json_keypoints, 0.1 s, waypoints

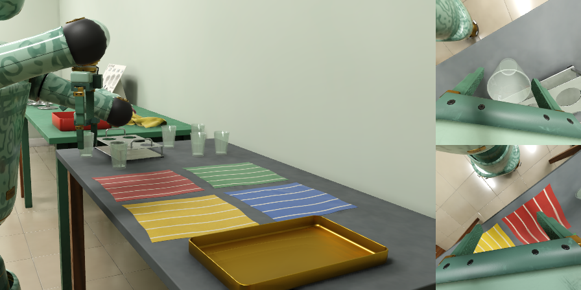R 343 61 218, 0 0 -100, 0 100 0, 110. L 248 528 53, 0 1 -100, 26 97 1, 95. Base. Camera 611 -1193 400, 7 98 -20, 100 -6 3
{"right": {"points": [343.3, 61.5, 338.1, 343.2, -3.6, 218.1, 343.1, 126.4, 218.1]}, "left": {"points": [248.5, 526.1, 173.5, 262.9, 583.1, 54.1, 233.3, 472.0, 52.9]}, "base": [0.0, 0.0, 0.000]}

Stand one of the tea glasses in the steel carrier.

{"right": {"points": [343.0, 61.5, 337.9, 342.9, -3.5, 217.9, 342.9, 126.5, 217.9]}, "left": {"points": [249.0, 526.3, 175.0, 263.4, 583.3, 55.6, 233.7, 472.2, 54.4]}, "base": [-0.1, 0.6, 0.000]}
